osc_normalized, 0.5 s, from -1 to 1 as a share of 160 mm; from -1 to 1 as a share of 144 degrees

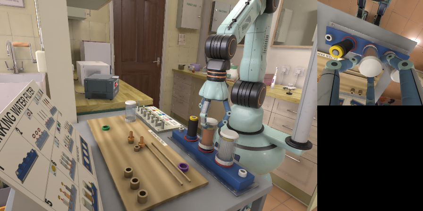R 266 73 143, -2 1 -100, 19 98 0, 48, tips 0 -31 146, 29 17 146, -27 17 145. Base. Camera 719 475 382, -49 -82 -31, -87 50 6

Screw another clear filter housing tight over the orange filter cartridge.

[-0.003, 0.000, -0.001, -0.008, 0.003, -0.428, 0.53, 0.000, 0.000, 0.000, -0.009, -0.001, -0.006, 0.000, 0.000, 0.000, 0.000, 0.000, 0.000]
